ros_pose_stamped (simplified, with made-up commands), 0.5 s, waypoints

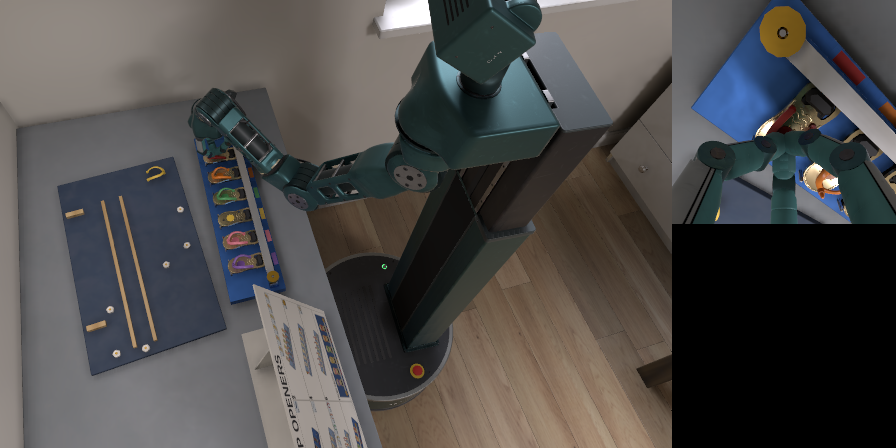R 440 -351 59, 1 0 -100, -28 96 -1, 0, tips 0 -6 151, 6 3 152, -5 3 151. Base. Camera 419 488 1135, -19 -46 -87, -97 24 9
pose: {position: {x: 0.4404, y: -0.3511, z: 0.0589}, orientation: {x: -0.140, y: 0.990, z: -0.003, w: 0.005}}
gripper: {position: 0.0000}
thumb: {thumb_x: 0.0000, thumb_y: -0.0058, thumb_z: 0.1514}
index: {index_x: 0.0059, index_y: 0.0034, index_z: 0.1523}
middle: {middle_x: -0.0053, middle_y: 0.0030, middle_z: 0.1514}
base: {forward: 0.0000, left: 0.0000, turn_left: 0.000}

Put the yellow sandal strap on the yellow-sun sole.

pose: {position: {x: 0.4999, y: -0.3443, z: 0.0842}, orientation: {x: -0.030, y: 0.999, z: 0.013, w: 0.029}}
gripper: {position: 0.0470}
thumb: {thumb_x: 0.0000, thumb_y: -0.0314, thumb_z: 0.1524}
index: {index_x: 0.0274, index_y: 0.0157, index_z: 0.1530}
middle: {middle_x: -0.0280, middle_y: 0.0154, middle_z: 0.1527}
